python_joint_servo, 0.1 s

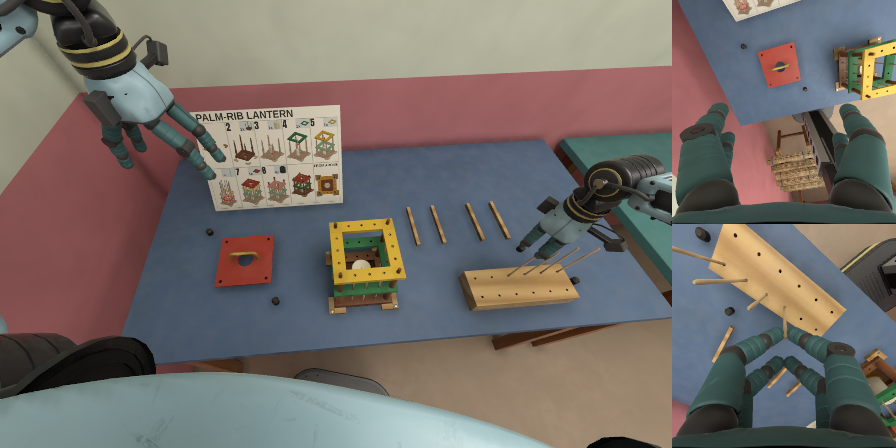R joints 99 63 -122 90 -86 66 65, 486 -378 187, 1 0 -100, -77 64 -1, 2, tips 18 -7 131, 19 11 131, -19 7 131, -19 -7 131. L joints 103 76 -79 119 -75 109 -44, 382 310 435, 0 0 -100, 0 -100 0, 112, tips 19 66 131, 19 -66 131, -19 -66 131, -19 66 131. Torso joints 812. Base. Camera 123 12 720, 54 10 -84, 17 -98 0
right.servo_j([1.727, 1.098, -2.124, 1.568, -1.498, 1.152, 1.132])
right.gripper.move(0.002)
right.move_thumb(0.018, -0.007, 0.131)
right.move_index(0.019, 0.011, 0.131)
right.move_middle(-0.019, 0.007, 0.131)
right.move_ring(-0.019, -0.007, 0.131)
left.servo_j([1.800, 1.321, -1.370, 2.069, -1.308, 1.910, -0.771])
left.gripper.move(0.112)
left.move_thumb(0.019, 0.066, 0.131)
left.move_index(0.019, -0.066, 0.131)
left.move_middle(-0.019, -0.066, 0.131)
left.move_ring(-0.019, 0.066, 0.131)
torso.move(0.812)
base.move(0.000, 0.000, 0.000)

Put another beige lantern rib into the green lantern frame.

right.servo_j([1.825, 1.122, -2.134, 1.619, -1.477, 1.229, 1.146])
right.gripper.move(0.000)
right.move_thumb(0.018, -0.006, 0.130)
right.move_index(0.019, 0.007, 0.130)
left.servo_j([1.800, 1.321, -1.370, 2.068, -1.307, 1.911, -0.772])
